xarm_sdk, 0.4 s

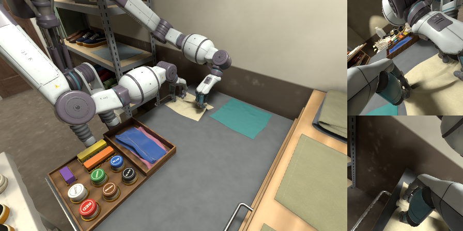R 378 357 21, 0 -1 -100, 21 98 -1, 37, tips 21 29 153, 30 87 155, 6 87 155. L 552 324 49, 1 -1 -100, 20 98 -1, 0, tips 23 -47 152, 31 -65 154, 7 -62 153. Base. Camera 804 -412 606, -39 66 -64, 87 50 -2
right.set_servo_cartesian([377.7, 357.5, 20.8, -179.4, 0.2, 168.1])
right.set_gripper_position(264)
right.move_thumb(21.2, 29.5, 153.1)
right.move_index(29.5, 87.1, 154.8)
right.move_middle(6.2, 86.5, 154.7)
left.set_servo_cartesian([552.5, 323.7, 48.5, -179.4, 1.0, 168.5])
left.set_gripper_position(0)
left.move_thumb(22.7, -46.6, 152.2)
left.move_index(31.2, -65.3, 154.4)
left.move_middle(6.7, -61.6, 152.6)
base.move(0.0, 0.0, 0.0)

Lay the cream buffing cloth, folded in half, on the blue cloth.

right.set_servo_cartesian([377.8, 357.6, 13.3, -179.3, -0.3, 168.1])
right.move_thumb(21.4, 29.6, 153.2)
right.move_middle(5.3, 86.1, 154.7)
left.move_thumb(23.8, -64.9, 145.2)
left.move_index(29.4, -50.5, 148.2)
left.move_middle(6.8, -58.4, 151.0)
base.move(0.0, 0.1, 0.0)
